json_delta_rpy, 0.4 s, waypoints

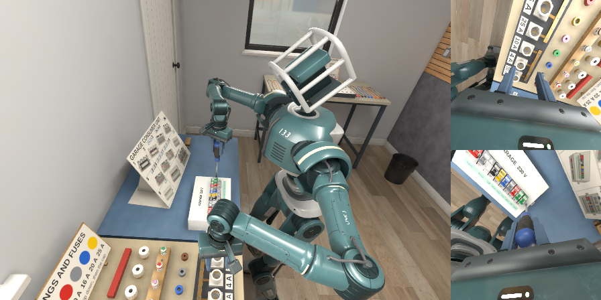R 328 -112 234, 0 0 -100, 75 -66 0, 29. L 393 377 196, 2 0 -100, 100 -1 2, 42. Base. Camera 473 730 847, -17 -80 -58, -98 17 6

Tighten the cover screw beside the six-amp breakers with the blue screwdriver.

{"right": {"position": {"x": -2.0, "y": 0.3, "z": 0.0}, "rotation": {"roll": 0.1, "pitch": 0.0, "yaw": 52.6}, "grip": 0.00}, "left": {"position": {"x": -0.1, "y": 0.9, "z": 0.5}}, "base": {"forward": -0.1, "left": -0.2, "turn_left": 0.0}}
